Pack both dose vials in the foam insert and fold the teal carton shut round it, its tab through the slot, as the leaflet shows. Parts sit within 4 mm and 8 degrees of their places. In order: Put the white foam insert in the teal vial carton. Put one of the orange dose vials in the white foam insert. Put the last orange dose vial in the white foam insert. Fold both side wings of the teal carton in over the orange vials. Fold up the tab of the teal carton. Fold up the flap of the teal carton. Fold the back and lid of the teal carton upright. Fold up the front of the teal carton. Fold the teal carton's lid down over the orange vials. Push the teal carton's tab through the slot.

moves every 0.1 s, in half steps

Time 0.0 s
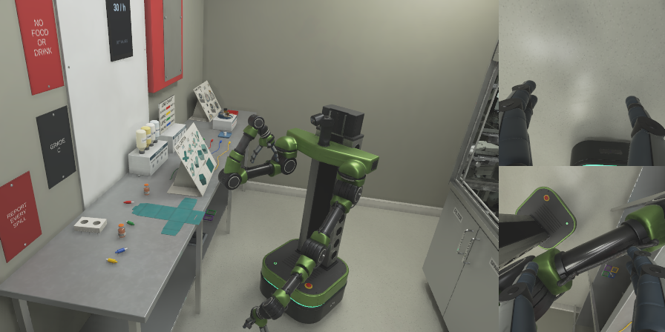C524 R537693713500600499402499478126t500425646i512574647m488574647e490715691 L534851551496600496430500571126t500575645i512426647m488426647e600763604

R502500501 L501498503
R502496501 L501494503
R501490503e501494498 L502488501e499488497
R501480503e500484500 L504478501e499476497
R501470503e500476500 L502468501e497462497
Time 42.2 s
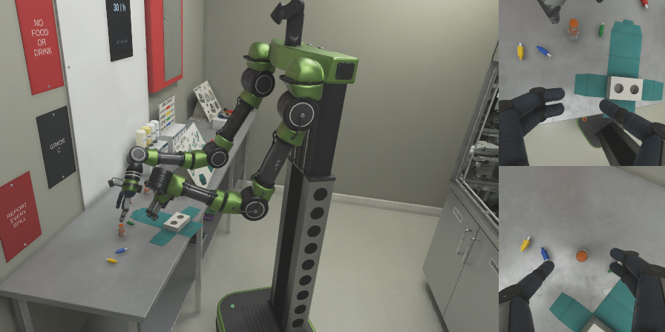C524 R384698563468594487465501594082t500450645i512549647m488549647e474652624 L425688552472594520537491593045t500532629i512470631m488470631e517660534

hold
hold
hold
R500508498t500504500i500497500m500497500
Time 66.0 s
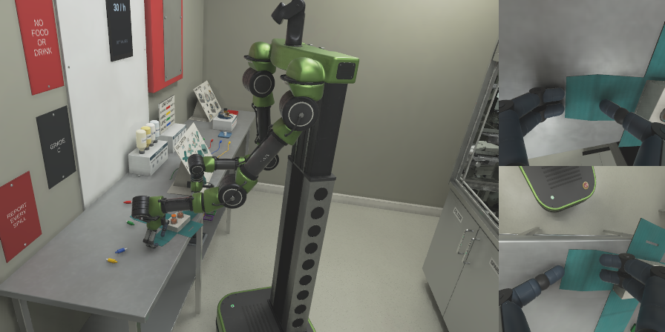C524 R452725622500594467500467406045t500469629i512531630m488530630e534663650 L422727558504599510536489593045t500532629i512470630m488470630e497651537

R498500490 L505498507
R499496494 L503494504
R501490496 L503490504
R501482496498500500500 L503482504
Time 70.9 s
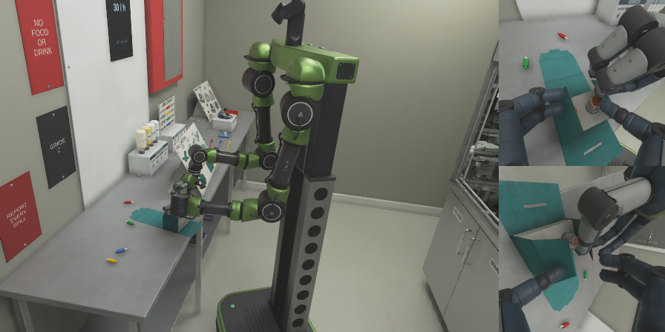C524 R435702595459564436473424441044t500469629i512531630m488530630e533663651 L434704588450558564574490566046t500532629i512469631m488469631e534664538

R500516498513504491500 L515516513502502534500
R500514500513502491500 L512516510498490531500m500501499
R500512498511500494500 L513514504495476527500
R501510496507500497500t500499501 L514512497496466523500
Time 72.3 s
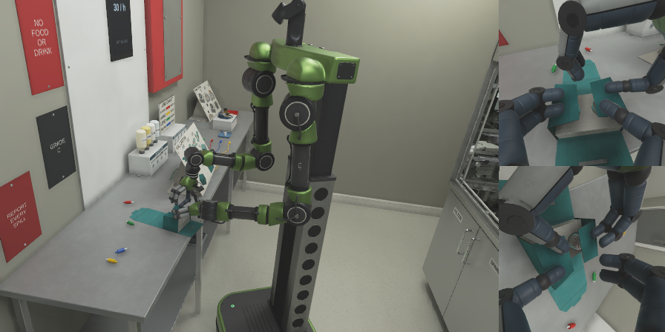C524 R434706594462573443468432434044t500470629i512531630m488530630e528664650 L438709588417542537547517587045t500532629i512469631m488470630e558664536

R502502500t500495502 Li500501504
Li500502504
Rt500494502 Li500490503
Li500482502
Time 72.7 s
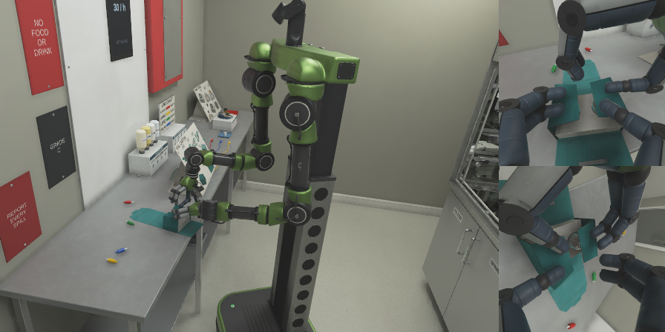C524 R434706594462573443468432434044t500469629i512531630m488530630e528664649 L438709588417542537547517587044t500532629i512470636m488470630e558664536

Li500482502
Rt500494502 Li500482501
Li500487501
Li500490501
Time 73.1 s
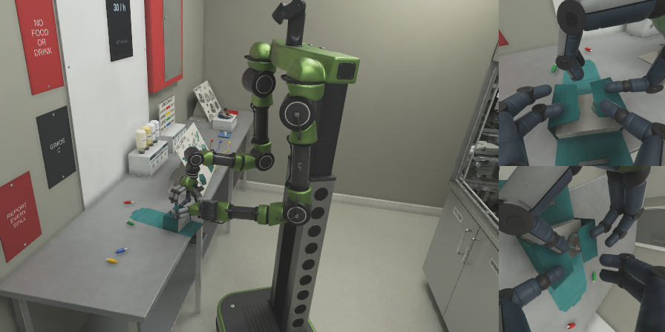C524 R434706594462573443468432434044t500469629i512531630m488530630e528664649 L438709588417542537547517587055t500532629i512449638m488470630e558664536

Li500492501
Rt500493502 Li500493501
hold
hold
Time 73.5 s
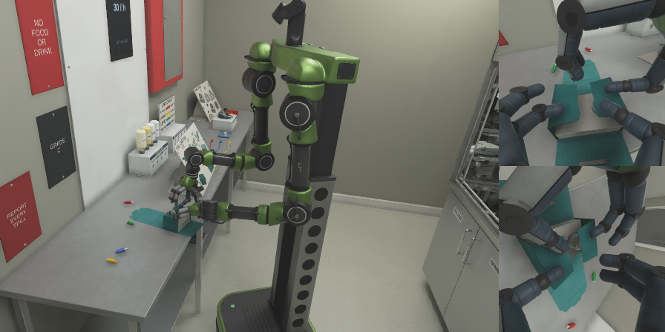C524 R434706594462573443468432434044t500469629i512531630m488530630e528664649 L438709588417542537547517587059t500532629i512441639m488470630e558664536

Rt500507501i500492500m500492500 L501502496
R503502504t500511500i500488500m500488500 L501502494
R499496504t500512500m500488500 L501504494
R493486505500496500500t500512499i500488500m500488500
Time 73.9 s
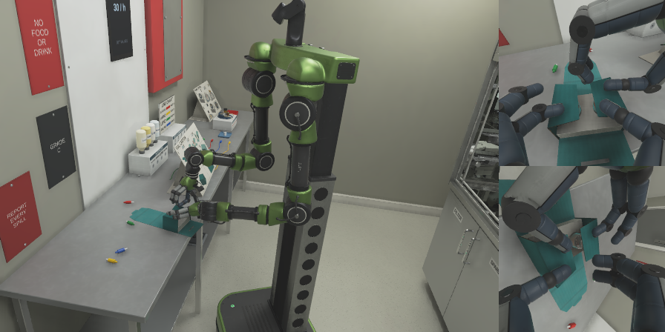C524 R434706595462573443468432434024t500479629i512520630m488520630e528664650 L437709588417541537547517587060t500532629i512440639m488470630e558664536

R480478510504484501500t500504500i500498500m500498500 L502506498
R467478518511470502500t500503499i500498500m500498500 Li500494501
R453484529517452503500t500503500i500497500m500497500 L502508500
R440490536521436504500t500505500i500495500m500495500 Li500494501
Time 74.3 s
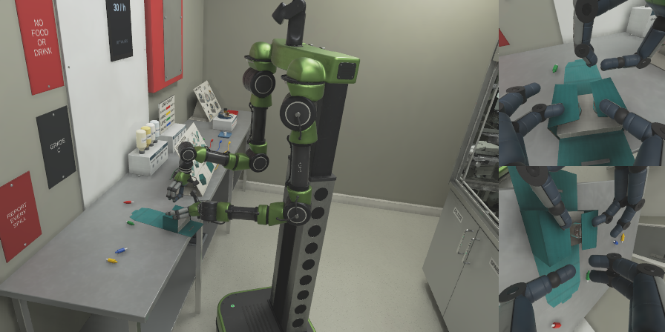C524 R428702599473576441484436425014t500484629i512516630m488516630e522665646 L437709588417541537547517587062t500532629i512434640m488470630e558664536

R434494539523428504500 L502510500i500494500
R430498540525424505500t500500501i500500501m500499500 Li500494500
R427504536525424505500t500502499i500498499m500498499 Li500494500
R425512533527422505500t500501500i500498500m500498500
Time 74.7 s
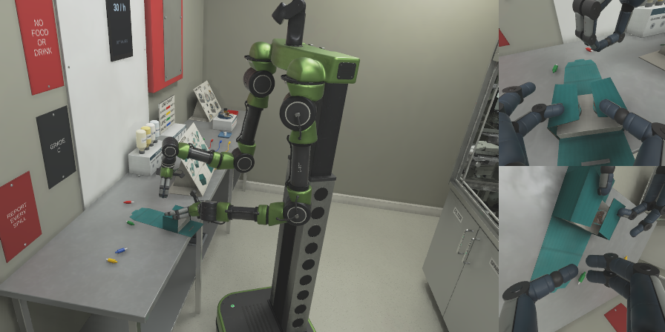C524 R415703605499584446524448418009t500487629i512513630m488512630e505664641 L437709588417541537547517587066t500531629i512428640m488470630e558664536

R415524526527422505500t500502499i500498499m500499500
R408536517527422505500t500504498i500497499m500498499
R403546512526424507500t500499500i500501500m500501500
R400552509526424507500t500499501i500499501m500500501
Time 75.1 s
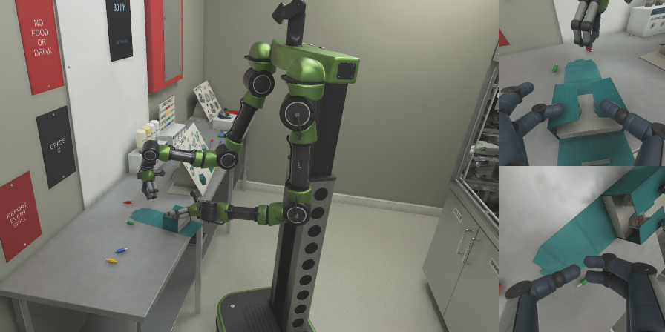C524 R399710609519592465563462433005t500489628i512511630m488511630e486660637 L437709588417541537547517587066t500531629i512426640m488470630e558664536

R401556506524426508500i500500501m500500501
R409556505523432506500
R429556503520446506500
R451554501513462506500
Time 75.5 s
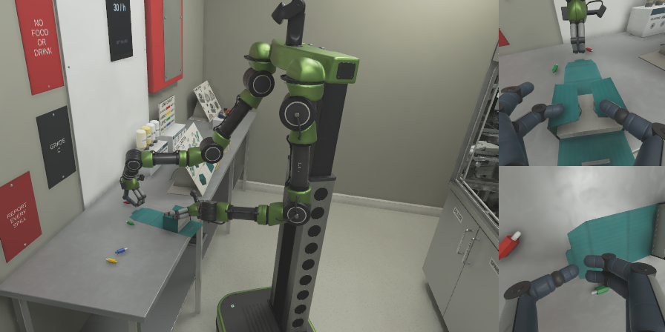C524 R384719611526595485585470456006t500488629i512511631m488511631e468651632 L437709588417541537547517587066t500532629i512426640m488470630e558664536

R476544501507480505500
R492532500
R500522500
R502516500
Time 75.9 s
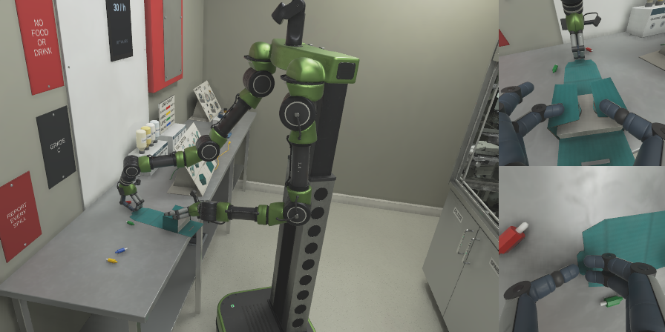C524 R381726611526596491589473463006t500488629i512511631m488511631e464648631 L437709588417541537547517587066t500531629i512426640m488470630e558664536

R502510500
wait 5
R502502500
hold
hold
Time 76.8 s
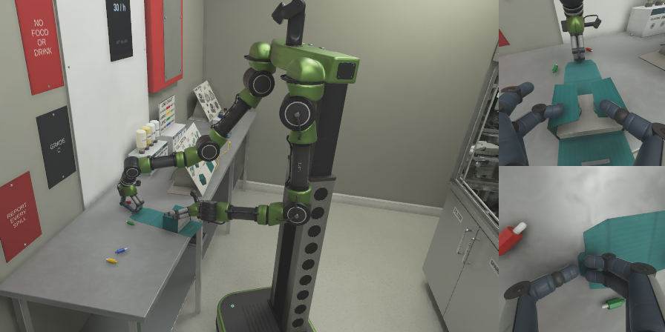C524 R381727611525596490589473463006t500488629i512511631m488511631e464648631 L437709588417541537547517587066t500531629i512426640m488470630e558664536

R502500498
R503500495t500500501
R505500495
R507500495
R507500497
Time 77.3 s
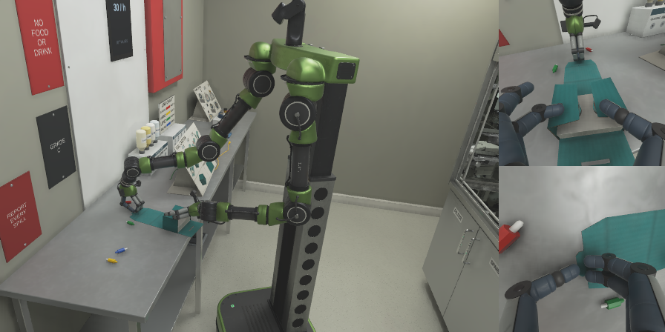C524 R382727610525596490589473463005t500489629i512511631m488511631e465648630 L437709588417541537547517587066t500531629i512426640m488470630e558664536

R508500499t500499501
R508500499501500504500
R508500499503500507500
R510502498507500515500
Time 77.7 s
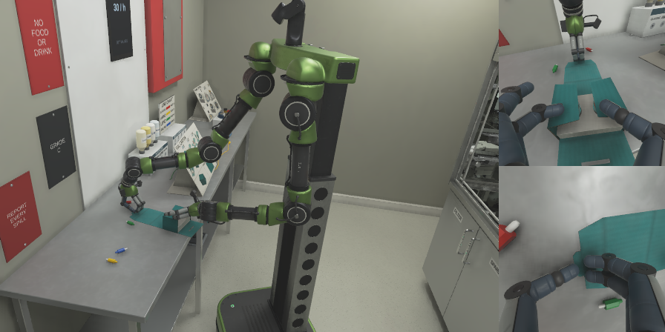C524 R382727610523597491590475463007t500487630i512511631m488511631e467650631 L437709588417541537547517587066t500531629i512426640m488470630e558664536

R510502498509500525500
R510502498513500534500
R510500498516500542500t500501499
R507500497517500546500t500502499
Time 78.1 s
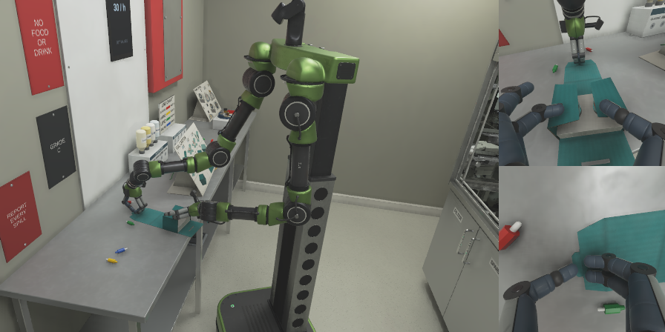C524 R383727610508600497592492462008t500486631i512511631m488511631e478656631 L437709588417541537547517587066t500531629i512426640m488470630e558664536

R507498497517500546500
R507498497516500542500t500503498
R507498497513500536500t500504498
R507498497508500523500
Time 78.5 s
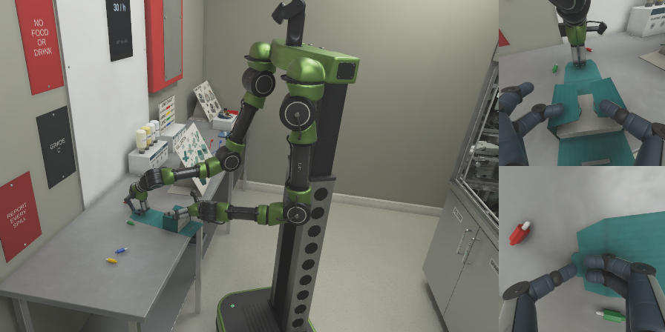C524 R383727610481598507590520463008t500485631i512511631m488511631e489660632 L437709588417541537547517587066t500531629i512426640m488470630e558664536

R507498497t500505497
R509498496500500502500
R511498496499500496500t500506496
R513498495495500487500t500507496
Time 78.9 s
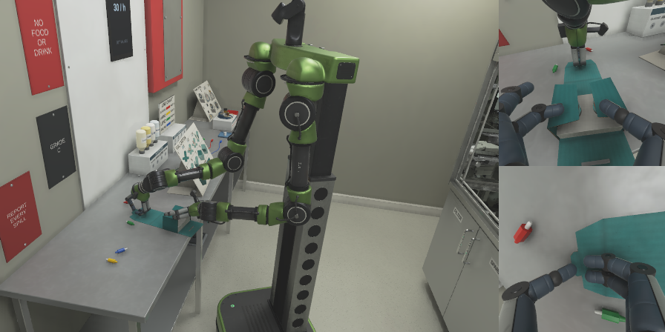C524 R384726610475596509589527463009t500485631i512511631m488511631e491661633 L437709588417541537547517587066t500531629i512426640m488470630e558664536

R511498496492500477500t500508496
R511504496488500468500t500508496
R511508496485500464500
R506506497488500468500t500502500
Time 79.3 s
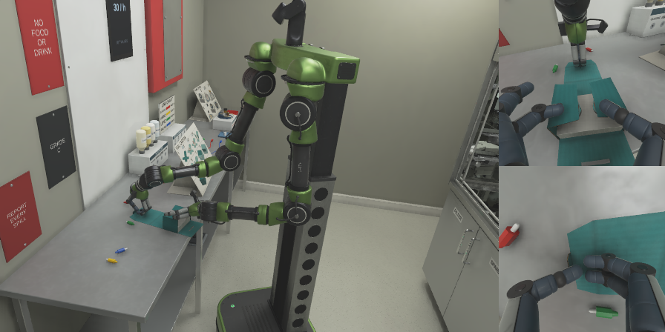C524 R386726609489599504592512462002t500492627i512511631m488511631e486659632 L437709588417541537547517587066t500531629i512426640m488470630e558664536

R502502498489500474500t500497502
R502502498493500483500t500496503
R502502500496500489500t500496502
R493494503496500489500t500497501
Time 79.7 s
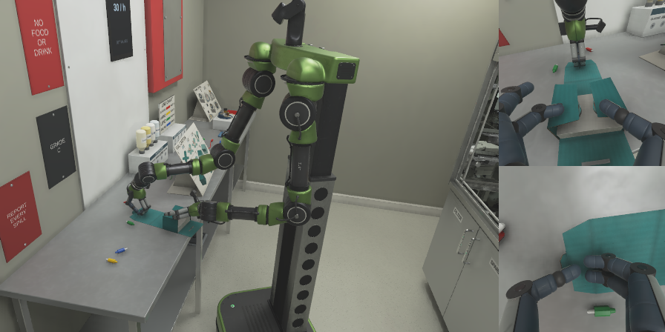C524 R387727608504600498592495462004t500490629i512511631m488511631e481657631 L437709588417541537547517587066t500531629i512426640m488470630e558664536

R483488507495500485500
R477492508492500479500
R477500508491500475500
R485502507492500481500
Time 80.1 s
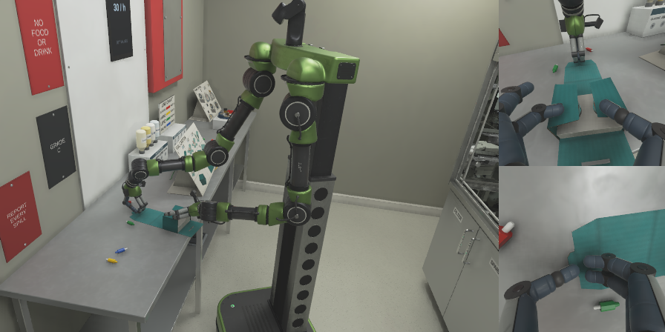C524 R384726609516598494591483462005t500488629i512511631m488511631e472653631 L437709588417541537547517587066t500531629i512426640m488470630e558664536

hold
hold
Rt500499501
hold
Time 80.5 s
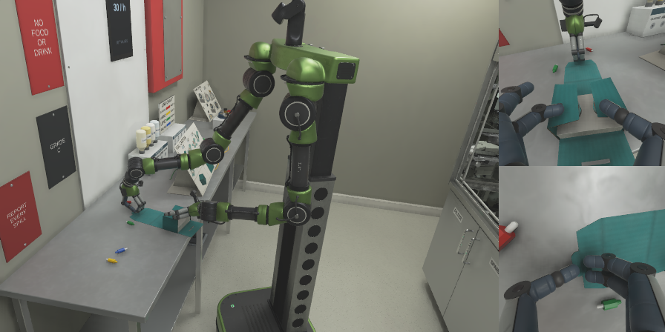C524 R383727610521598492590478463006t500488629i512511631m488511631e469651631 L437709588417541537547517587066t500531629i512426640m488470630e558664536

hold
hold
hold
hold
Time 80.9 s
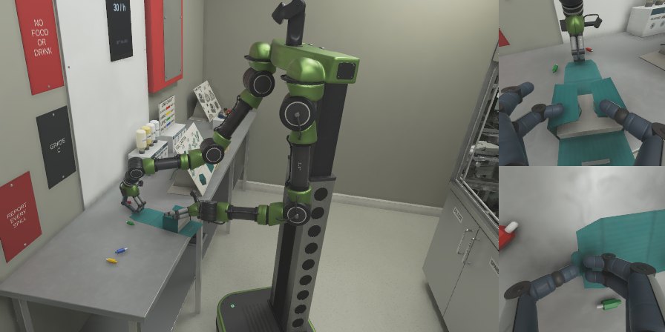C524 R383726610520598492590478463006t500488629i512511631m488511631e469651631 L437709588417541537547517587066t500531629i512426640m488470630e558664536

hold
R498496502500500498500
R494494503499500494500
R489496504497500493500
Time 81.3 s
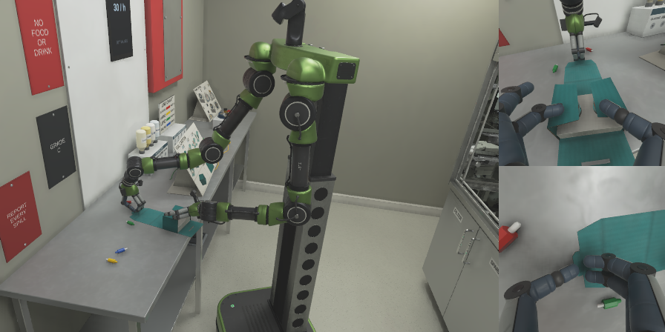C524 R382726610522597492590476463006t500488630i512511631m488511631e468650631 L437709588417541537547517587066t500531629i512426640m488470630e558664536

R487500505496500491500
R491504506
R496506503
hold
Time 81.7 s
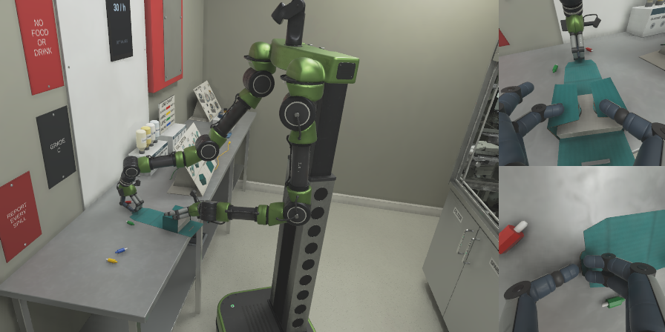C524 R381727611526596490589472463006t500488630i512511631m488511631e463648631 L437709588417541537547517587066t500531629i512426640m488470630e558664536

R502502500
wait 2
R504500499t500501500
R508500499
R509500496
